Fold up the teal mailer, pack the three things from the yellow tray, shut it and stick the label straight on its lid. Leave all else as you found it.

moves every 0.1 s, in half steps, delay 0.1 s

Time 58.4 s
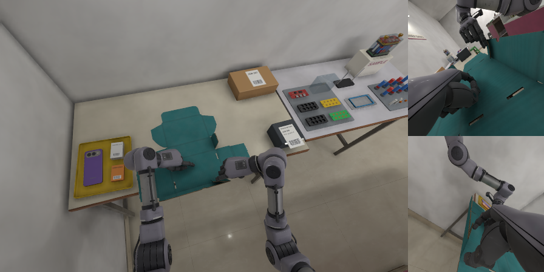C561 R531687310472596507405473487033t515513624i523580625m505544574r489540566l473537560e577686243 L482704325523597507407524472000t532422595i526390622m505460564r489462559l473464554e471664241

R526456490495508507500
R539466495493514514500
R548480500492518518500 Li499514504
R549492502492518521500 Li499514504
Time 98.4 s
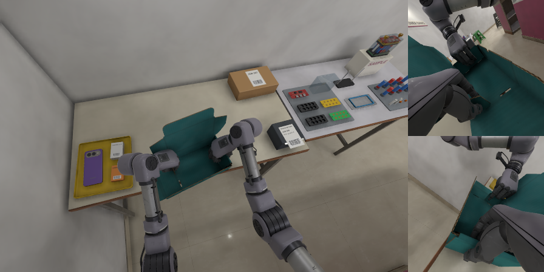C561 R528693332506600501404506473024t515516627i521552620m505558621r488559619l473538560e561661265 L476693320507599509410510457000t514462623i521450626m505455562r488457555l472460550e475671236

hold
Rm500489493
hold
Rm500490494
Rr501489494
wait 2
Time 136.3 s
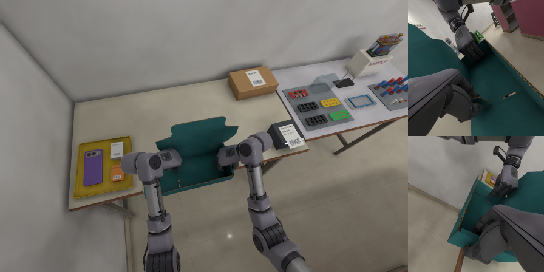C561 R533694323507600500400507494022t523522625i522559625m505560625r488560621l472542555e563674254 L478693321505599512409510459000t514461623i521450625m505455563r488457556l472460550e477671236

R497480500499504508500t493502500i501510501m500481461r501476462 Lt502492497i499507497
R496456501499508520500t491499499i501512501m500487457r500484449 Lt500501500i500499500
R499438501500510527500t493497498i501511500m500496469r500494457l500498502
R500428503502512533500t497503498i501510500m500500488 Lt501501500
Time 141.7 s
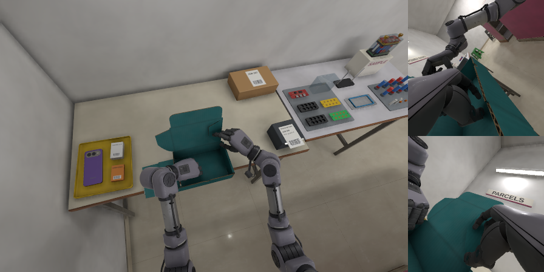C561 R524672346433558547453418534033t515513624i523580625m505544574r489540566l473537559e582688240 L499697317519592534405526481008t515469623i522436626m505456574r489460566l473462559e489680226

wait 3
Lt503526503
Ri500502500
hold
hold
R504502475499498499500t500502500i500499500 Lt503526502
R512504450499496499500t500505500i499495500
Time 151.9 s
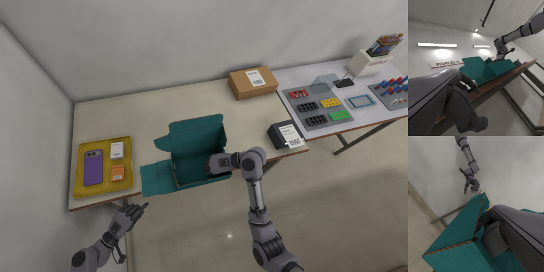C561 R517697323469590531408480467009t515529624i522564626m505544574r489540566l473538559e564682244 L446712283550553569470585457034t515487624i523420626m505456574r489460566l473462560e433684167

L505486530
L505462514
L504444510
L508440509
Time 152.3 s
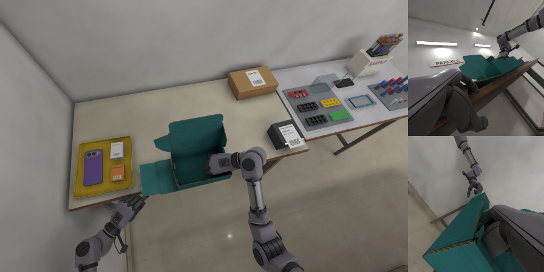C561 R517697323469590531408480466009t514529624i522564626m505544574r489540566l473538559e564682244 L446708291549553569470585457034t515487624i523421626m505456574r489460566l473463559e434685173

Rt510483502 L516438510497502500500
L523442511496504501500
L527446516497504503500
L533448519496504504500
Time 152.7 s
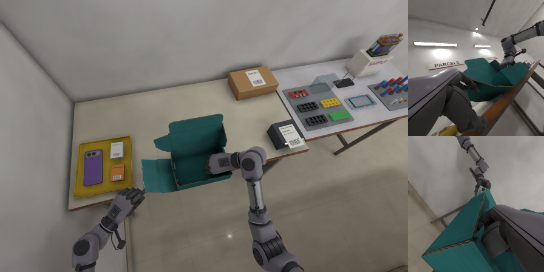C561 R517697323469590531408480466010t515529624i522564626m505544574r489540566l473538559e564682244 L449695294550554567468584456033t515487624i523421626m505456574r489460566l473462559e432684174

Rt510484502 L537452521494506505500
L544456523491508505500
L548462524490508506500i500498499
L552466526490508509500
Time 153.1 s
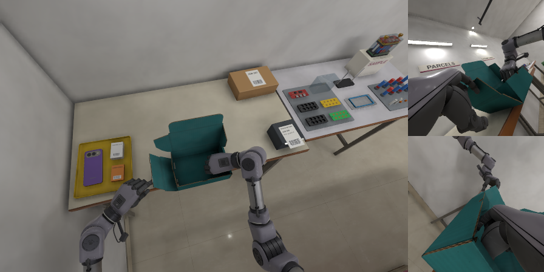C561 R517697323469590531408480467010t515529624i522564626m505544574r489540566l473538559e564682244 L456684300551559562463581454033t515487624i523421626m505456574r489460566l473462560e437686181

L552474526488508511500
L550482523488508511500
L536490514491506508500i500498501
L518498503
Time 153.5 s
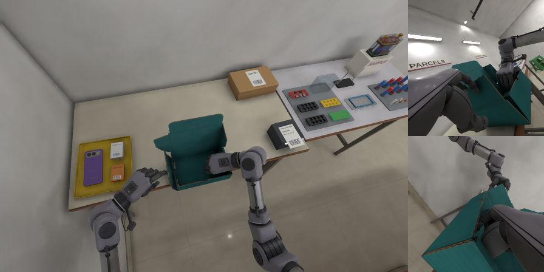C561 R517697323469590531408480467009t515529624i522564626m505544574r489540566l473538559e564682244 L467678306550568554454573450034t515487624i523421625m505456574r489460566l473462560e448689195

Rt510484503 L504502496i500498501
hold
hold
Li500499500m500505500r500504501
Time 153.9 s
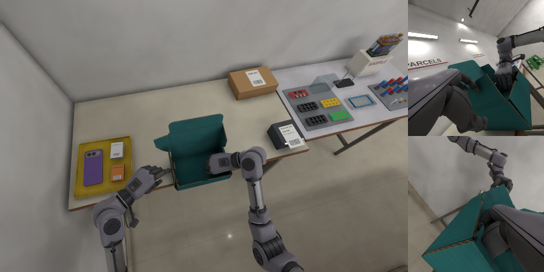C561 R517697323469590531408480467009t515530624i522564626m505544574r489540566l473538559e565682244 L469677307550570552452572449034t515487624i523420626m505456574r489460566l473462560e451689197

Lm500501505r500500506
Lm500497508r500498508
Lm500497509r500498508
Lm500496509r500497508
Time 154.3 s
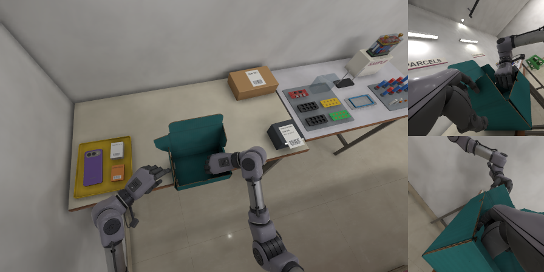C561 R517697323469590531408480467009t515530624i522564626m505544574r489540566l473538559e565682244 L469677307550569552452572449034t515487624i523420626m505456580r489460573l473462560e450690197

Lm500495509r500497508
Lm500495509r500496508
Lm500495508r500495508
Lm500497506r500495508
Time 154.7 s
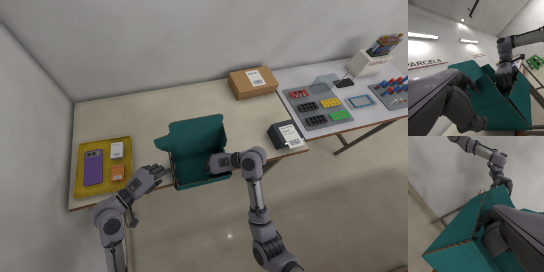C561 R517697323469590531408480467009t515530624i522564626m505544574r489540566l473538559e565682244 L469677307550569552453572449037t515487624i524420626m505451592r489456583l473462560e450690197

Lm500498505r500496507
Lm500499505r500498505
Lm500500504r500499505
Lm500500504r500500504
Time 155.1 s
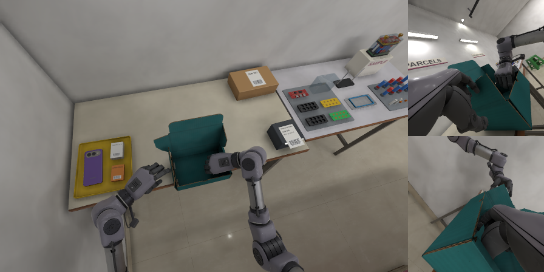C561 R517697323469590531408480467009t515530624i522564626m505544574r489540566l473538559e565682244 L469677307550569552453572449038t515487624i524420626m505449600r488451593l473462560e450690197

Lm500499504r500499504
Lm500499504r500499504
Lm500499504r500499504
Lm500499504r500499504
Lm500499504r500499504
Lm500498504r500499504
Lm500498504r500499504
L507502496499502501500m500498504r500498504
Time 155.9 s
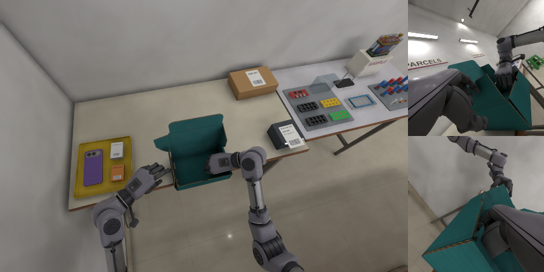C561 R517697323469590531408480467009t515530624i522564626m505544574r489540566l473538559e565682244 L469677307550569552453572449039t515487624i524420626m505446610r489449602l473462560e450690197

L525502502493506507500m500498504r500498504
L542502508485510516500m500498504r500498504
L547508511479512521500m500498504r500498504
L543518510476514524500m500497504r500498504
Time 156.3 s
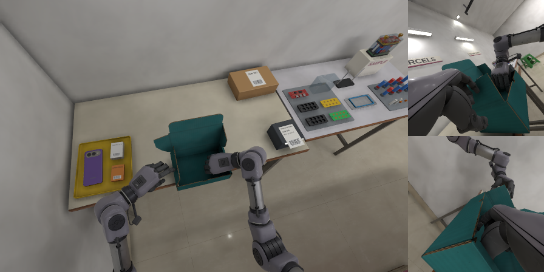C561 R517697323469590531408480467009t515529624i522564626m505544574r489540566l473538559e564682244 L474677308547575546446566448040t515487624i523420626m505443615r488447608l473462560e456689203

Rt510484502 L535532506477512526500m500497504r500498504
L528540505478512527500m500497504r500497504
L521536500478512527500m500497504r500497504
L516528497478514530500r500497504
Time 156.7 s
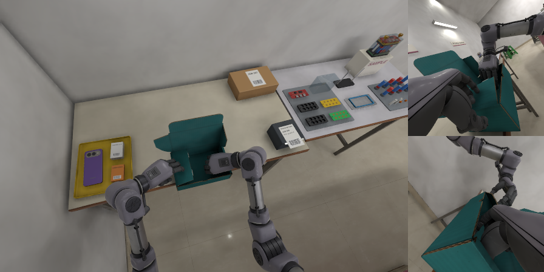C561 R517697323469590531408480467009t515530624i522564626m505544574r489540566l473538559e564682244 L481683311536589529431546444042t515487624i524420626m505440620r488444613l473462560e469686216

L514530495477514531500m500495504r500496503
L514530495477514531500m500495504r500496503
Rt509484502 L510536494478514530500m500496503r500497503
L505540493480514531500m500498503r500500503
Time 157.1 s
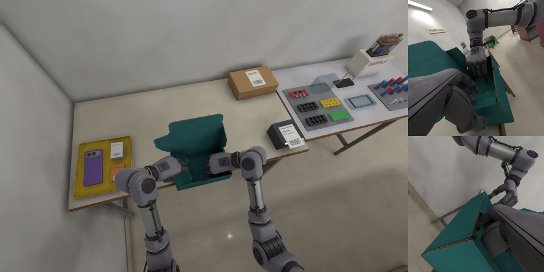C561 R517697323469590531408480467009t516530624i522564626m505544574r489540566l473538559e565682244 L483686311518598512418521447044t515487624i524419626m505436623r488438617l473462560e479680227

L502538493481512530500r500503502
L503530495483512526500m500501500r500505502
L502518493488508516500
Rt508483502 L499510493495502507500r500502501
